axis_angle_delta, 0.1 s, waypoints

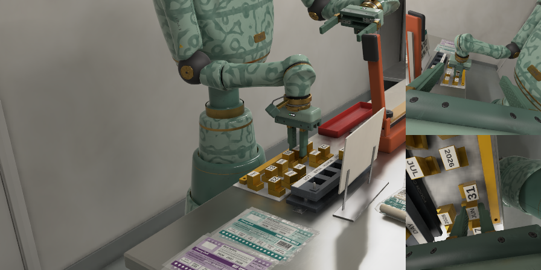R 361 -182 31, -1 0 -100, -100 9 1, 20. L 370 62 287, -20 -95 -25, -98 19 7, 110. Base. Camera 973 -1316 617, -59 72 -38, 79 60 -8

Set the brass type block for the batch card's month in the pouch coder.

right position: 0.0 0.0 0.0; rotation: 0.02 -0.41 0.91 0.4; gripper: 0.0
left position: 0.0 0.0 0.0
base: 0.0 0.0 0.0
